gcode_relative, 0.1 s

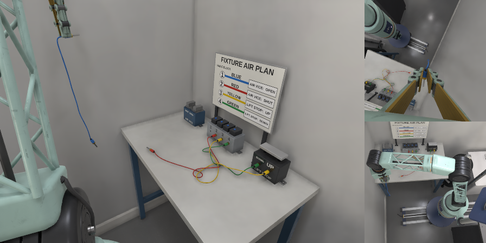R 690 -161 1424, 0 -1 -100, 96 26 0, 13. Camera -235 -86 1485, 74 -47 -48, -54 -84 0

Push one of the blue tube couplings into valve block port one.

G91 G1 X0.0 Y0.0 Z0.0 A0.0 B0.0 C0.0 S7.0
